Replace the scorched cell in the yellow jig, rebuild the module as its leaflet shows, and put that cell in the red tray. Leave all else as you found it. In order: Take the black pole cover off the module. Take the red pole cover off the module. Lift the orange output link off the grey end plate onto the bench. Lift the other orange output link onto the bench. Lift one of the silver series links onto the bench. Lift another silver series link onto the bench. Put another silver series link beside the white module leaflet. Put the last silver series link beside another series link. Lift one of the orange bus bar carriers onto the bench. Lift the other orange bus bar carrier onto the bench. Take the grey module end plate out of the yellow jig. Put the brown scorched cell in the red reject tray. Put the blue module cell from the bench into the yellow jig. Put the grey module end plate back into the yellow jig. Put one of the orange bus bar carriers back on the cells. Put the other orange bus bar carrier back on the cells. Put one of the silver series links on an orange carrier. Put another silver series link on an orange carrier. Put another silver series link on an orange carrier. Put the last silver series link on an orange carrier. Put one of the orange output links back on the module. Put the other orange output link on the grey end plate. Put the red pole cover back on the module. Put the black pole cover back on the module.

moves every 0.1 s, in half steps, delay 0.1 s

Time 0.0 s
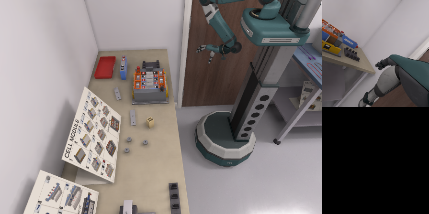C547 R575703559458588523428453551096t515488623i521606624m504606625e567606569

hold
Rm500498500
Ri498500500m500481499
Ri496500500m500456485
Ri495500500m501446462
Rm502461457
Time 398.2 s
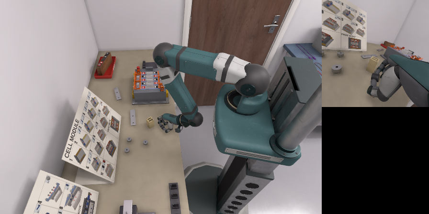C547 R499727417458591493438477575007t517531606i518562607m506544568e503610423

R511494531528486482500
R509496533528486482500
R507498533526486482500
R503498534526484482500
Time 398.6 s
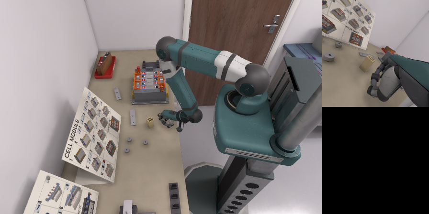C547 R501726425470595508427471562007t517531606i518562607m506544568e506606428

R499500535526484482500
R497502535526484482500
R495504537525484480500
R493504537525482480500
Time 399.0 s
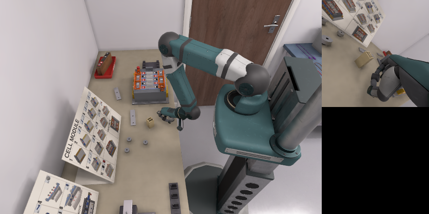C547 R502727432480595524417471547007t517531606i518562607m506544568e508604431

R495506535523482480500
R495506535523484480500
R493504537524484482500
R493506537523482480500
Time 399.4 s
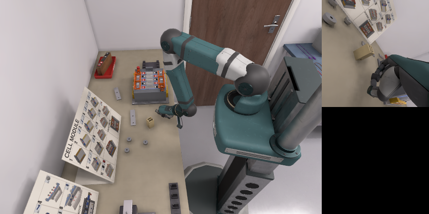C547 R501728441490592539408477531007t517531606i518562607m506544568e510602433

R493506535523482480500
R495506535523482480500
R495506535523482480500
R495508535523482480500
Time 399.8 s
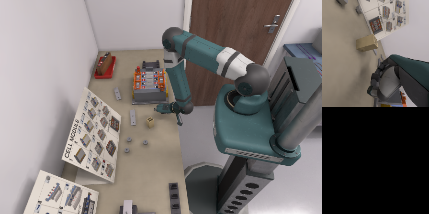C547 R499729449496584553402486515007t517531606i518562607m506544568e512601435

R495514531520484483500
R496520527516488485500
R500526514509494491500
R501526504
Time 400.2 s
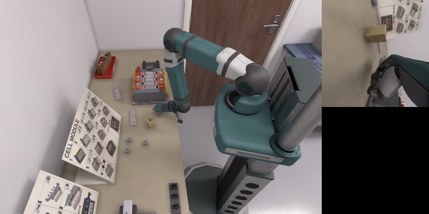C547 R498731456499576565400497502007t517531606i518562607m506544568e513603437

R500522500
R500514500500500500500
R500506500
R500502498
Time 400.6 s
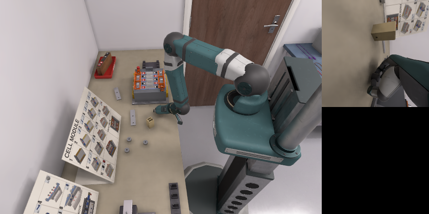C547 R498736457500575566400499501007t517531606i518562607m506544568e513608438

hold
hold
R500500500t501501500i500498500
Rt501500500i500499500
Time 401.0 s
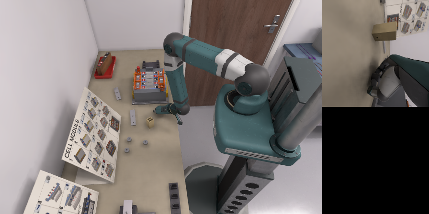C547 R498736457500575566400499501007t518531606i518562608m506544568e513608438

Rt500499500i500501500
Rt499496501i500503499
Rt499495501i500505499
Rt499494500i499506500m500500503
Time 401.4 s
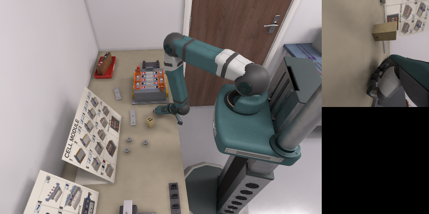C547 R498736457500575566400499501011t518528607i518564607m506544568e513608438

Rt499497499m500500504
Rt500499499m500500504
Rm500500503
hold
R500498500
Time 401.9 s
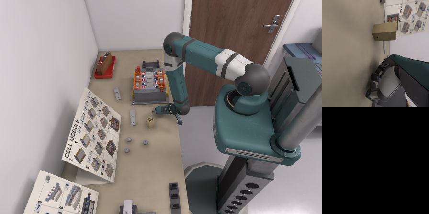C547 R498736457500575566400499501018t517524606i517569608m506543573e513608438

R500492500
R500484500
R500480500492504499500
R498480500484510500500
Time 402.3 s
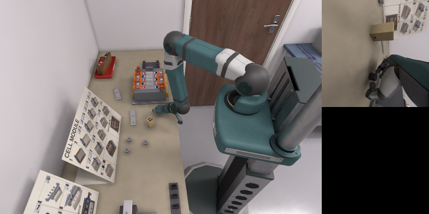C547 R498734457500575566400499501018t517524606i517569608m506543574e513606438

R500484500482512501500
R500488500486510500500
R500490500490506499500
R500494500492504499500
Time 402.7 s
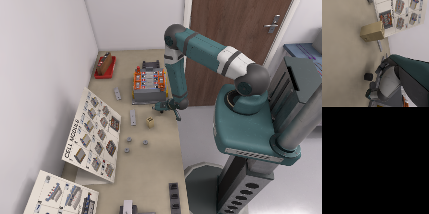C547 R498731456504582557400499508018t517524606i517569608m506543574e514599437

hold
hold
hold
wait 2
R500510502
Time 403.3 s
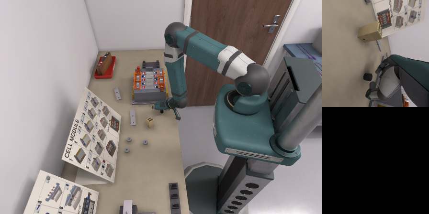C547 R498731456506584554400500510018t517524606i517569608m506543574e514597437

R500520502500502500500
R500522502
R498518500500500500500
R500514500
